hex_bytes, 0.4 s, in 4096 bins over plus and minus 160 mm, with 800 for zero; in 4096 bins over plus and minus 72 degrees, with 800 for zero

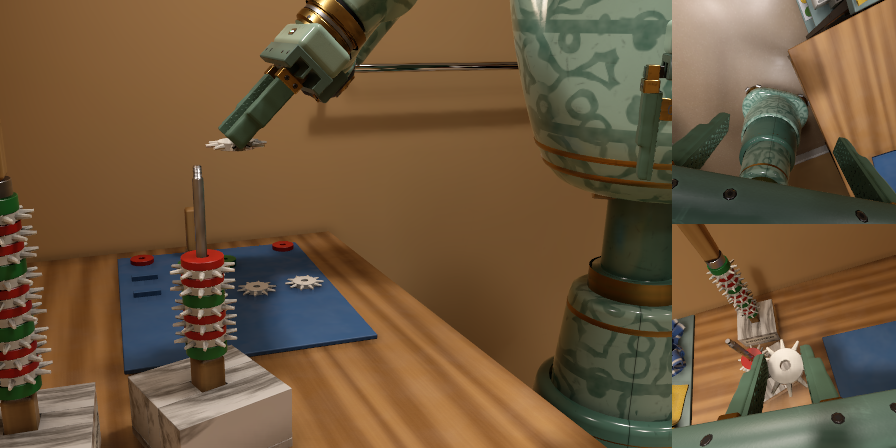R -97 96 663, -67 72 -21, -30 0 95, 35. L 326 112 557, 0 100 0, -95 0 30, 110. Base. Camera 393, 0 28 96, 100 -1 0

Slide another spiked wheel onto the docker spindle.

99E56A8EB8247FE7D8FFF800800800800800800000800800800
